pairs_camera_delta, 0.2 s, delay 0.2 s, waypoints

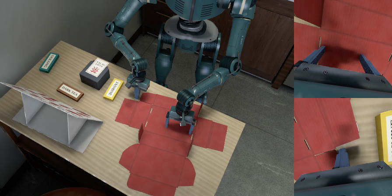R -54 -10 1592, -10 71 69, -92 -34 21, 0. L 156 148 1482, -7 71 70, -95 -26 17, 108. Base. Camera 1314, 1 -57 -82

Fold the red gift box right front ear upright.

R: position x=+12 y=+1 z=-3 rotation rx=+0.1 ry=+0.0 rz=-0.1 | L: position x=+0 y=+5 z=+7 rotation rx=+0.4 ry=-0.4 rz=+0.6 grip=-1 | base forward=+0 left=+0 turn_left=+0.0
